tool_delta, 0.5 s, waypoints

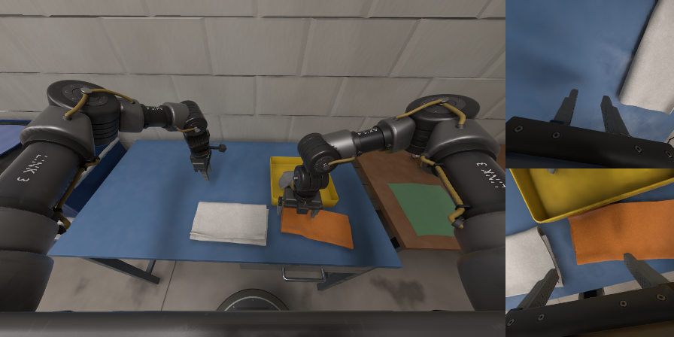R 157 564 290, 0 100 1, 100 0 -9, 110. L -199 566 480, 0 100 -1, -1 -1 -100, 40. Base. Head 0 48. Camera 1515, 0 74 67, 100 0 0

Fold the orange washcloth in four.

R530487586499499516440 L500500500 B500500500
